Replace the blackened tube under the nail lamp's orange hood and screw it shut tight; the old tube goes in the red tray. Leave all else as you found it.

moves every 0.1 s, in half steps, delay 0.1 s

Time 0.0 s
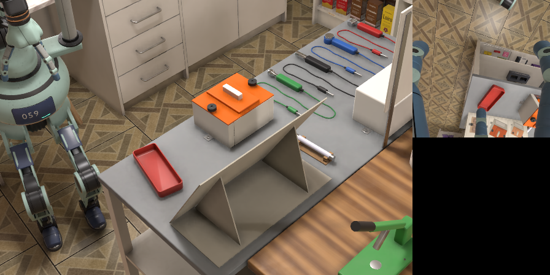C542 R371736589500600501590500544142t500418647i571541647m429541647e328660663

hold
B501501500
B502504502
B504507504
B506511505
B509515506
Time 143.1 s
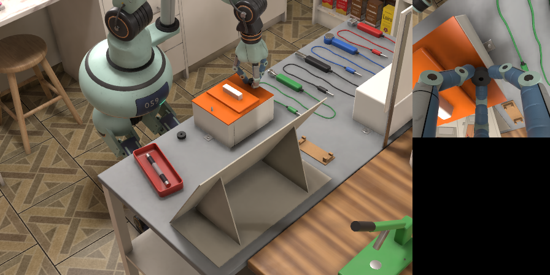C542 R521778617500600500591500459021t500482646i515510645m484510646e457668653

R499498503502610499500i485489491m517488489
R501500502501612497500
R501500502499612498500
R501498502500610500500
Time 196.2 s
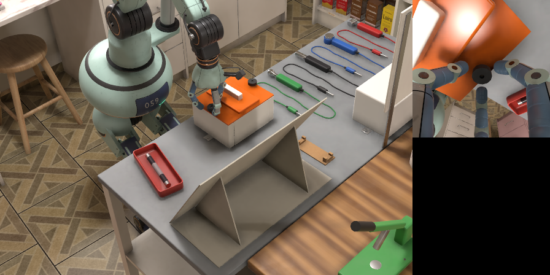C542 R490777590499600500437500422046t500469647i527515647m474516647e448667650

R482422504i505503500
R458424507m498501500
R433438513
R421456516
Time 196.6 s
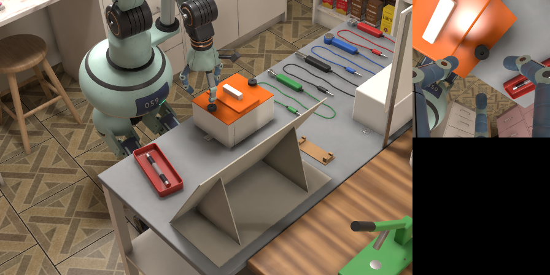C542 R485762591500600500437500422070t500457647i537521647m463521647e442663657

R418470515
R430480512
R450486510
R472492503
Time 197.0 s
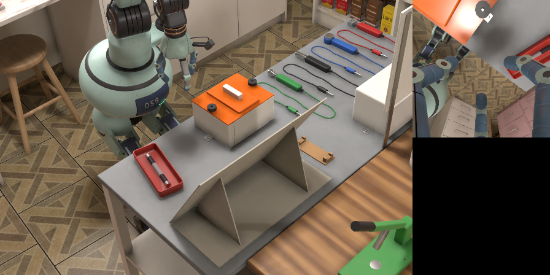C542 R469754594500600500437500422070t500457647i537521647m463521647e436660668

R489498502
hold
hold
hold
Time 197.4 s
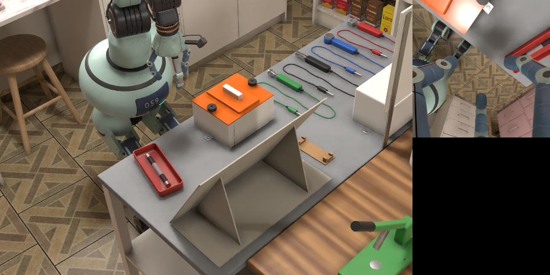C542 R465753595500600500437500422070t500457647i537521647m463521647e435660670

hold
hold
R499502498
hold
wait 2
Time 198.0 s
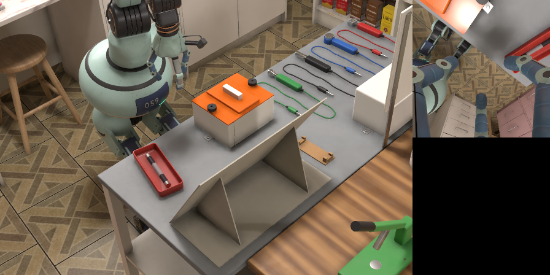C542 R465754594500600500437500422070t500457647i537521647m463521647e435660670

hold
hold
hold
hold
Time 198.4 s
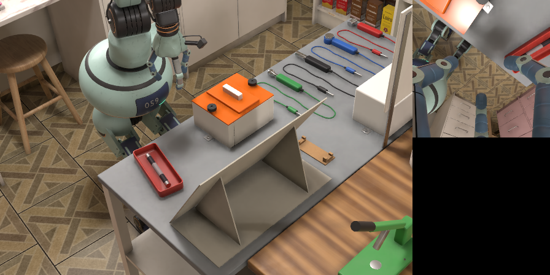C542 R465754594500600500437500422070t500457647i537521647m463521647e435660670

hold
hold
hold
hold
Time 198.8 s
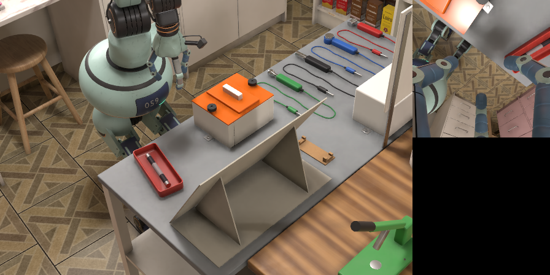C542 R465754594500600500437500422070t500457647i537521647m463521647e435660670

done
